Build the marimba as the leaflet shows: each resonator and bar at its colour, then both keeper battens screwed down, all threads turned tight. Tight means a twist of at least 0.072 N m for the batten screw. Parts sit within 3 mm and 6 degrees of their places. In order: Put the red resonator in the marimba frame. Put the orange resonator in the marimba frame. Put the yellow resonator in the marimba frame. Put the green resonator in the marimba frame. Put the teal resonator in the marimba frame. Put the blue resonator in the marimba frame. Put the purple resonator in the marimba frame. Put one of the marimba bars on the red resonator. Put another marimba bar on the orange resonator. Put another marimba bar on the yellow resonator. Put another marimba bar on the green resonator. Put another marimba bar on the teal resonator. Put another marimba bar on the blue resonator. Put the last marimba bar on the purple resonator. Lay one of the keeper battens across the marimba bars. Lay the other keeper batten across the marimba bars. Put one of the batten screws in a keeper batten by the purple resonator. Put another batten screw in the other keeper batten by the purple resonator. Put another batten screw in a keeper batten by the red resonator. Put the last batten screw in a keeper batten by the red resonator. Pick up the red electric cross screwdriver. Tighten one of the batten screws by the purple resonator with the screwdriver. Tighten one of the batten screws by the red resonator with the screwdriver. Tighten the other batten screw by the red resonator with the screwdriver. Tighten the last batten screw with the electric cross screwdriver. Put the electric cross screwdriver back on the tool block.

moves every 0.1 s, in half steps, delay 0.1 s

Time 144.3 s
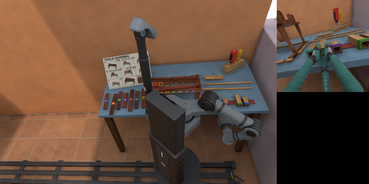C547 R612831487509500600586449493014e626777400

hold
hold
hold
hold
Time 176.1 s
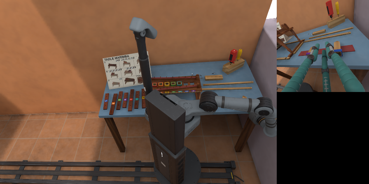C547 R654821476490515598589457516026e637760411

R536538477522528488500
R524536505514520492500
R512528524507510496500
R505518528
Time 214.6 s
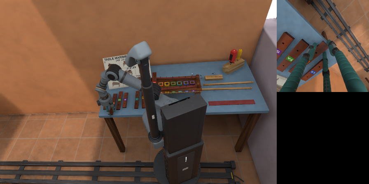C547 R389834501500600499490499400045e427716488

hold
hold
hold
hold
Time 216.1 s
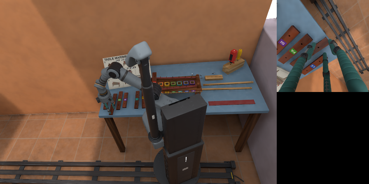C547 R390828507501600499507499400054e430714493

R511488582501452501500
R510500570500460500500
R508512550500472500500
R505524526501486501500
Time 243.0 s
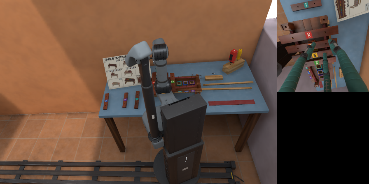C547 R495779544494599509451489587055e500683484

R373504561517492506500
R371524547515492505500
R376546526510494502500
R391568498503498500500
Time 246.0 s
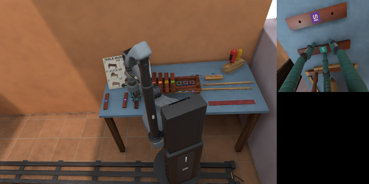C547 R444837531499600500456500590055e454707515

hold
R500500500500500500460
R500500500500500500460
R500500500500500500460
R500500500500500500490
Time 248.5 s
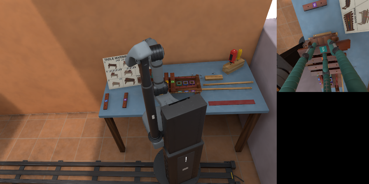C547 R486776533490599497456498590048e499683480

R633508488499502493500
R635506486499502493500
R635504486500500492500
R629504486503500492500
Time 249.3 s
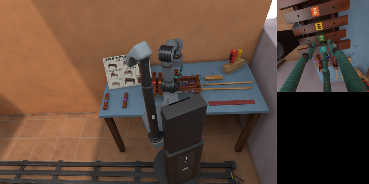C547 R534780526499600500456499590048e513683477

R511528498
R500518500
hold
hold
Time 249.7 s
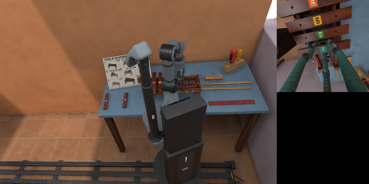C547 R536784526500600500456499590048e514683479

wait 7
R501500501
hold
hold
hold
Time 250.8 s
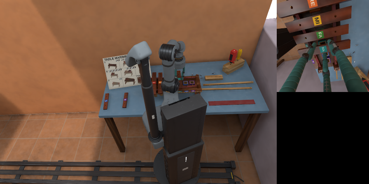C547 R536784526499600500456499590048e514683479

R500508500
R500516500
R500520500
R501522499500502500500
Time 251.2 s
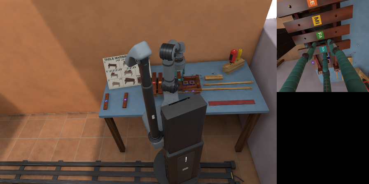C547 R536787526499600500456500590048e515683480

R500520500
R499514501500500500500
R500508500
hold
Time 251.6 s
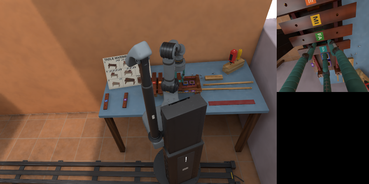C547 R536790526499600500457500590048e515683483

hold
hold
R500502500500500500510
R500502500500500500506
hold
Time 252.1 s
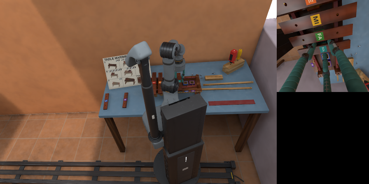C547 R536791526500600500457500590053e515683483

hold
R500488500
R497468500
R471458508496500501500
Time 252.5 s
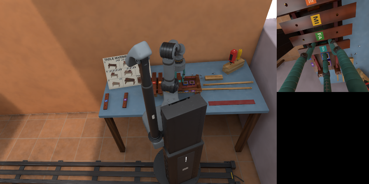C547 R536788526499600500457500590055e514683481

R430460519490498504500
R394464528487496504500
R375468527486498502500
R368474522484498501500
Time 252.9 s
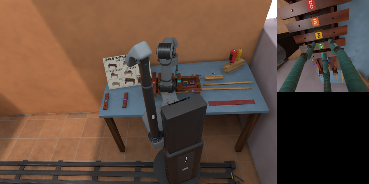C547 R517779531498600492456506589055e508683484

R366482518486498500500
R365490517487498498500
R364498512490498498500
R365508511492498497500
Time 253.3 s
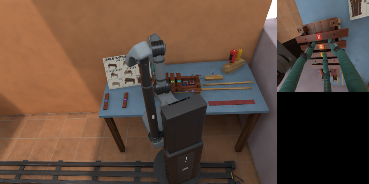C547 R488777536500598482455516588055e497684494

R365518511493496498500
R367526510494496497500
R367532507497498497500
R368538503500498497500
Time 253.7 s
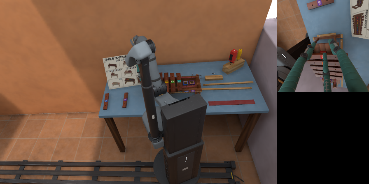C547 R460781539504597477454522586055e480690505

R371544503500498497500
R373550501503498497500
R374554497504498499500
R374558494506498500500
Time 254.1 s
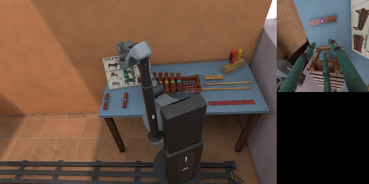C547 R433792540508597477453524585055e460700511

R377560492508498500500
R379564490511498503500
R379566490513498505500
R380568492514498506500
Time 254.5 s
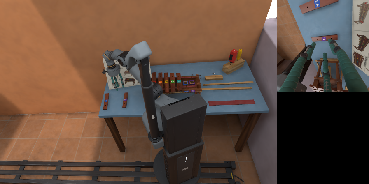C547 R408805538508598483452519586055e441715512

R381570490517498509500
R383568489518498511500
R389564486518500511500
R404562488515500510500
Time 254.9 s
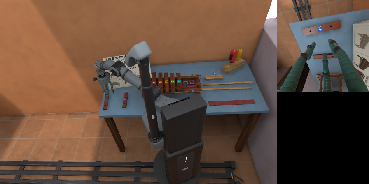C547 R384819537504600494451508587055e426732507

R428558490512498510500
R455550496508498509500
R477540499
R491526503
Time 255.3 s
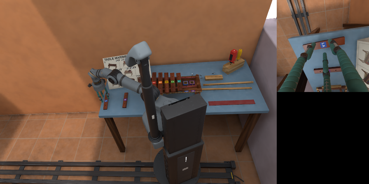C547 R373830535500600500450501586055e421742504

R497512500
hold
hold
R499500501
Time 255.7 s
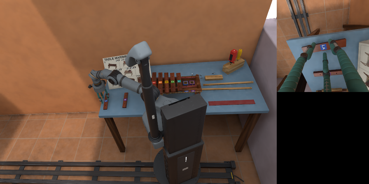C547 R373831535500600500450500586055e421742504

hold
hold
hold
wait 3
R500500497
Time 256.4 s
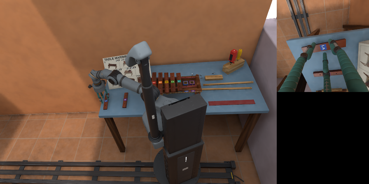C547 R373831535500600500450500586055e421743504

hold
hold
hold
R501506501
R501512501500502500500
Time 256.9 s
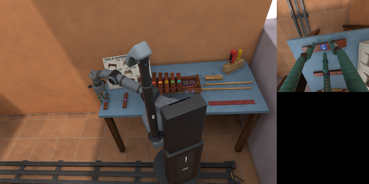C547 R373831535499600500450500586055e421742504

R501516501
R500516500
R500516500
R500514500
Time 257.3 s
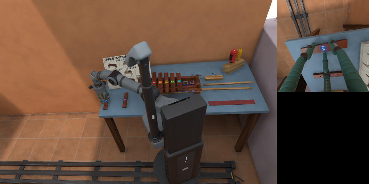C547 R373835535500600500450500587055e420744504

R499508501
hold
hold
hold
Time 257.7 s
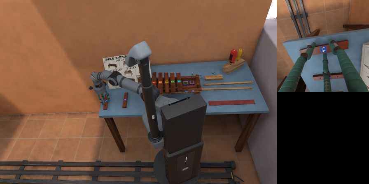C547 R373836535500600500450500587055e420745504

R500500500500500500460
R500500500500500500460
R500500500500500500460
R500500500500500500460
R500500500500500500490
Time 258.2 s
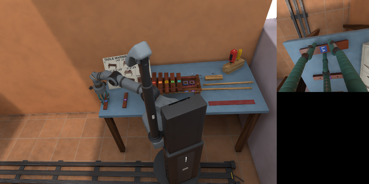C547 R373836535500600500450500587049e420745504

R500500500500500500490
R500500500500500500490
hold
R503490500
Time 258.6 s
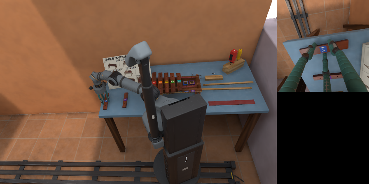C547 R373836535500600500450500587048e420745504

R504470502
R525450507496500498500
R563438515490500493500
R594430522486500491500
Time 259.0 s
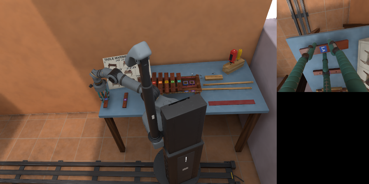C547 R379827537501600497450503587048e424735506

R608426522485500490500
R615424518485500490500
R616426515485500490500
R616428515486500494500
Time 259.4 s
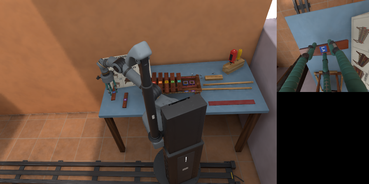C547 R403811540506599487451514586048e438718512

R617428517487500495500
R618430515490502495500
R617432514493502498500
R617432511494500500500
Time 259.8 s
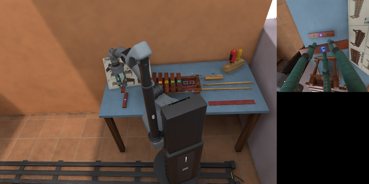C547 R427796543506598482451519585048e456703513

R620434511496500501500
R623440508
R624446504497502503500
R626452500498502504500
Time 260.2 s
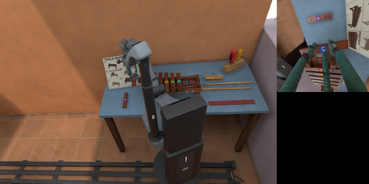C547 R453783544503598481451519585048e475692508

R630460496500502503500
R633470490500502503500
R633480488500502503500
R634488485501504501500
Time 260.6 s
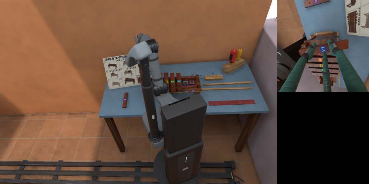C547 R481776541499598482452515586048e493685499

R635494481501504501500
R635500478504502502500
R635504478506502500500
R635506475508504500500
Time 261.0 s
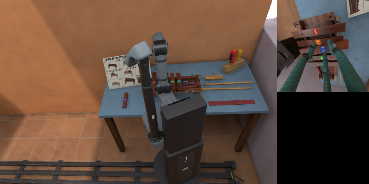C547 R509776535497599486453511588048e507683491

R634506473510504499500
R628506470511504498500
R623506470513502496500e542500460
R607510471511502495500
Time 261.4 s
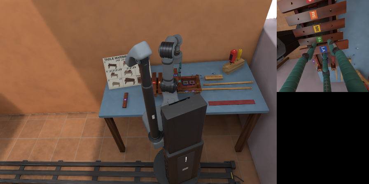C547 R536778529497600495455503589048e516683482

R581516476509502495500
R549524485506502495500
R520530492
R504524499
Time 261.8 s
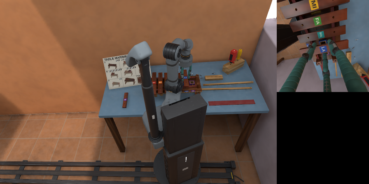C547 R548783524499600500456500590048e520683480

R500512500
hold
hold
hold
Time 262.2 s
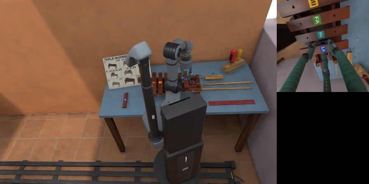C547 R548784524500600500456500590048e520683481

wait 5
R500500503
hold
hold
hold
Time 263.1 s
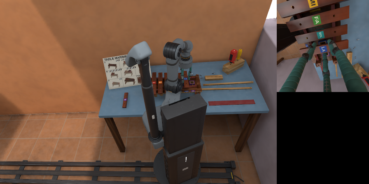C547 R548784525500600500456500590048e520683481

R500506500
R501514499
R501520499
R500522500501502501500
R500518500
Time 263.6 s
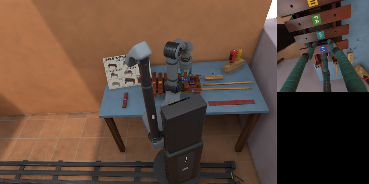C547 R548788525500600500457500590048e522683483

R500514500500500500500
R499508501
hold
hold
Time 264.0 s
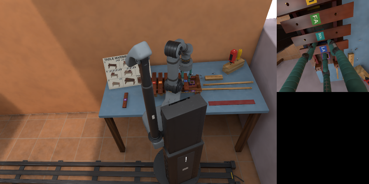C547 R548790525500600500457500590048e522683484

hold
R500502500500500500510
R500502500500500500506
R500500500
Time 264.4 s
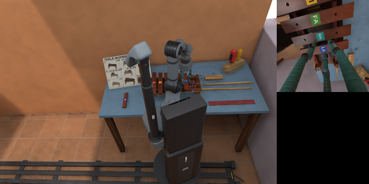C547 R548790525500600500457500590055e522683484

hold
R499488501
R497470503
R475460515500498503500
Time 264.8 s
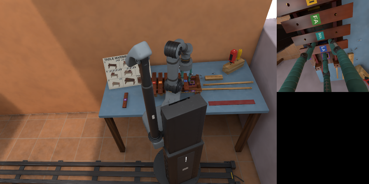C547 R548787525500600500457500590055e521683483

R434462535501498504500
R402468550501498504500
R385472556500498506500
R381478554501496507500
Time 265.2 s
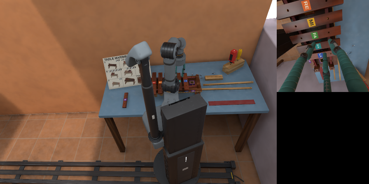C547 R530780535497600501456498590055e514683484

R378484551504496507500
R375488551505498506500
R374494552505498506500
R377500552508496506500
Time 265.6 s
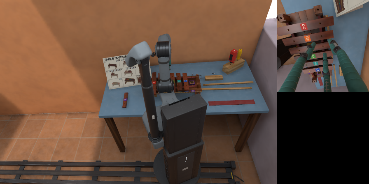C547 R504777547493600503454494588055e506683490

R377506550508496506500
R377514544510496505500
R374524538508496503500
R375538524506496500500
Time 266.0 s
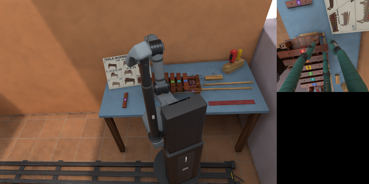C547 R478780557491599508451489587055e494685498

R379550509
R387562491500500497500
R395572472497502497500
R404578459496502496500
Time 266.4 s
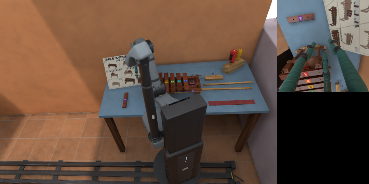C547 R453793556494600506451492587055e478690505

R410582447495504494500
R413582442496506496500
R416582439497506497500
R420578438497506497500
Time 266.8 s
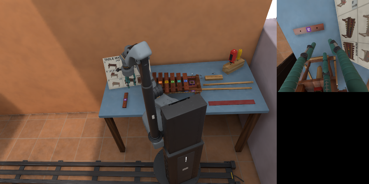C547 R433811545498600502454498589055e460698507

R423574441497504497500
R434568450499504499500
R452560460
R472550476
